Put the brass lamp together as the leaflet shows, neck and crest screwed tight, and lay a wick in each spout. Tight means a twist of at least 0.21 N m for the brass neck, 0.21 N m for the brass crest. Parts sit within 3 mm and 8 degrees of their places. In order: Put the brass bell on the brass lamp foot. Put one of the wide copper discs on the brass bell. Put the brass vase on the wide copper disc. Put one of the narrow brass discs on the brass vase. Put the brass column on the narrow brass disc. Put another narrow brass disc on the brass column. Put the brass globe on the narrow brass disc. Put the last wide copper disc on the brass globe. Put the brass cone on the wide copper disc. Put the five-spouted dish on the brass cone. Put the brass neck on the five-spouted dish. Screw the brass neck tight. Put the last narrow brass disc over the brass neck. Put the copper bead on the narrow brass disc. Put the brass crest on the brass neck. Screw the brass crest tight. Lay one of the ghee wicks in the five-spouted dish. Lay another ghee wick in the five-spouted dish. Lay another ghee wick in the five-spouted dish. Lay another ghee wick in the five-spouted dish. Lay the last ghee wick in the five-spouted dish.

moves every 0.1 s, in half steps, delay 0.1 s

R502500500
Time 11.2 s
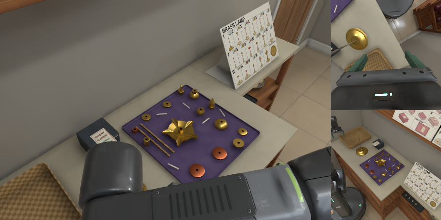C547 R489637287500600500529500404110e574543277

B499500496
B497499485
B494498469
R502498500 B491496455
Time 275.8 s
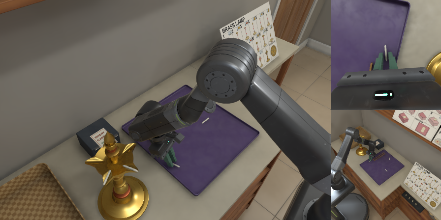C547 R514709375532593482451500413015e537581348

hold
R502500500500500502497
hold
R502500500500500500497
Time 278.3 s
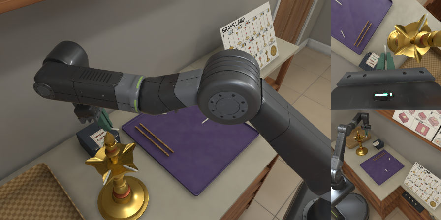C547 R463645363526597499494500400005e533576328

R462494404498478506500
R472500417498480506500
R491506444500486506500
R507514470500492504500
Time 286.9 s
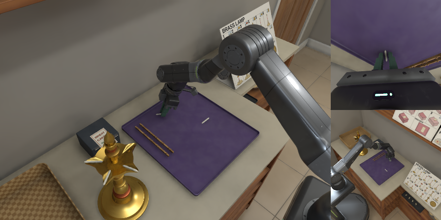C547 R504710438470595496514500401015e555590381

R502500498500500500497
hold
R502498498500500500497
hold
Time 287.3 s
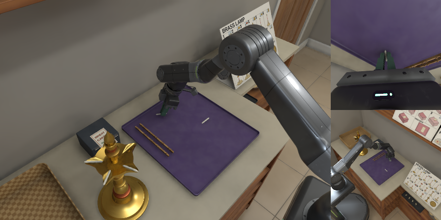C547 R504710438470595496514500401007e555590381

hold
R500496498
R500484498
R500468494500498500508
R497444476500494498500
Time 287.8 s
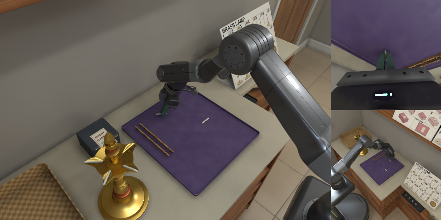C547 R504709438470595496514500401005e555589380

R492426456500490498500
R487418431502486496500
R484422415500482494500
R480424403500480494500
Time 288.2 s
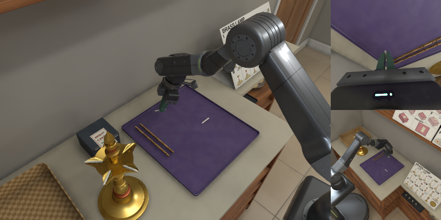C547 R502695430472596495521500402005e557578373

R481426397500478494500
R481426395502478494500
R481426395502478494500
R481426395502476494500
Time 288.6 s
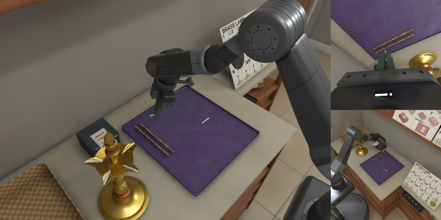C547 R498679409477597492535501407005e558563358

R481428397502476494500
R481428397500478494500
R481428395500478496500
R481428395502478496500
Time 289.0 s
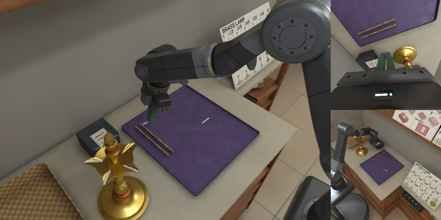C547 R493664387483598490551500414005e561552342

R481430397504478496500
R480436403502478494500
R478446411502482496500
R479468427502486498500
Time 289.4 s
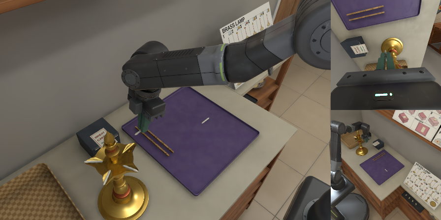C547 R489649365488599490564501423005e565545328

R480488445500490498500
R480510463
R481522477
R491522488
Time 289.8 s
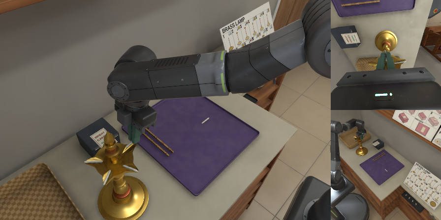C547 R484646352490599490570500428005e564545323

R500516496
R504508500
hold
hold
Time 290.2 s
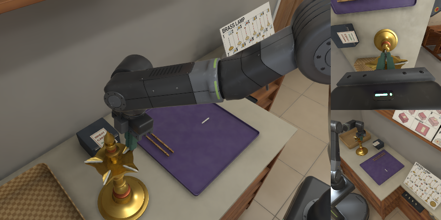C547 R482650351490599490570500428005e562546323

hold
hold
hold
R504498502
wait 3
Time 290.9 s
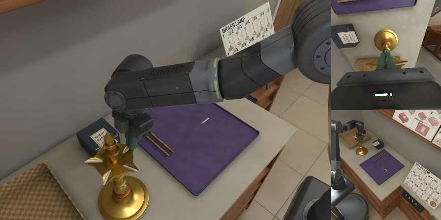C547 R483650351490599490570500428005e562546323

R502500500500500500510
hold
hold
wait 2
R502498500
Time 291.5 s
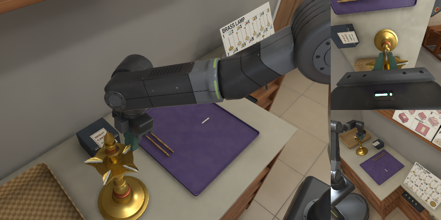C547 R483650351490599490570500428015e562546323

R502490500
R504476500
R506460500
R506452502
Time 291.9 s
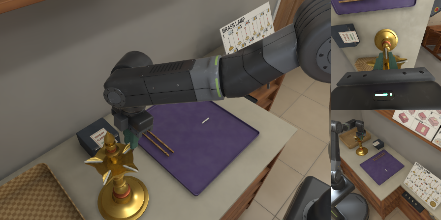C547 R483647351490599490570500428015e563546323

R515464515500500502509
R531488531
R548518552498500502500
R563542571496500504500
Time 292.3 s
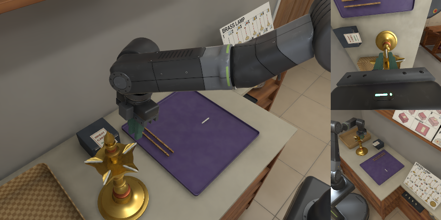C547 R487642356489599490570500428015e567543323

R572556581
R576562583498502504500
R576564583498502504500
R578564584496500504500
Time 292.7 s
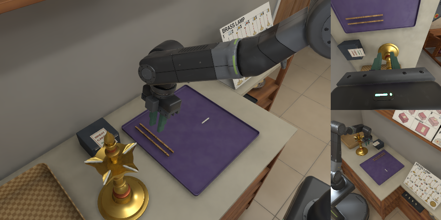C547 R501654373486598487569500428024e570543332

R576564583496500504500
R576562583
R576562583498500502500
R574564583498500504500
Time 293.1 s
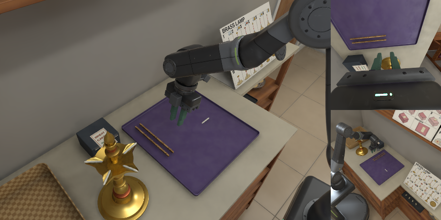C547 R517668391484597485569500428024e571547345

R574564583498502504500
R574564583498502504500
R574562583498500504500
R574564583498500504500
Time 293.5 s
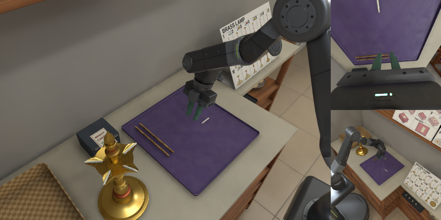C547 R533682409481596482569500427024e572555362

R573562579498502502500
R567556573498502502500
R553544558498500502500
R538530540
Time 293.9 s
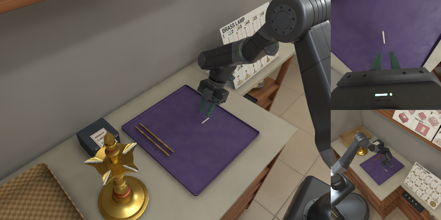C547 R548695426479596480568500427024e577566378

R521516521
hold
hold
R500498498
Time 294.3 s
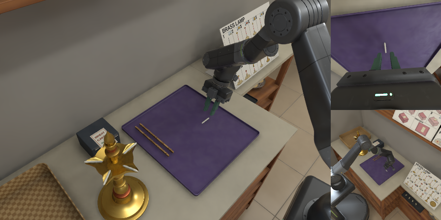C547 R552698430478595479568500427024e579571384

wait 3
R498498496
hold
R498498496
hold
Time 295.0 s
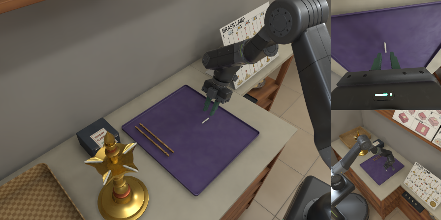C547 R552698430479596480568500427024e579571384

hold
R498510498
R498524498
R498540498
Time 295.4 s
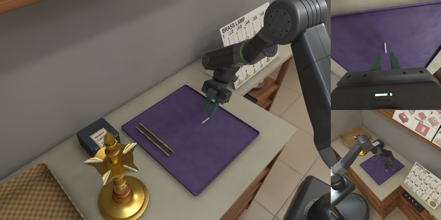C547 R551700430478596480568500427024e579571384

R498548496
R498540498
R500524498
R500510498
